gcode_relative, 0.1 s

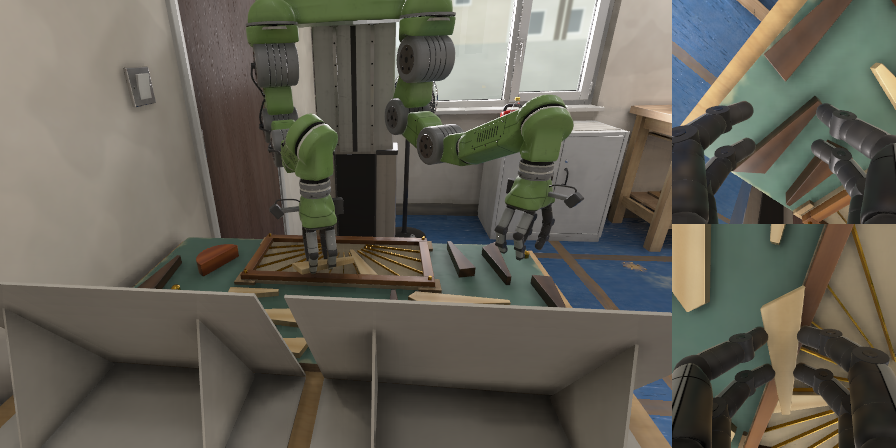R 483 -27 81, 1 0 -100, -94 -34 -1, 23, tips 19 -20 146, 18 19 146, -18 15 145, -18 -16 145. L 414 390 95, 0 0 -100, 68 -74 0, 53, tips 18 35 146, 18 -34 146, -18 -34 146, -18 34 147. Base. Camera 1154 113 472, -90 -14 -41, -13 99 -4

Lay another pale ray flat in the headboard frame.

T1 G91 G1 X-13.6 Y-4.5 Z0.1 A0.1 B0.2 C8.9 S7.9
T2 G91 G1 X-0.3 Y-0.3 Z0.3 A0.0 B0.0 C0.0 S53.2
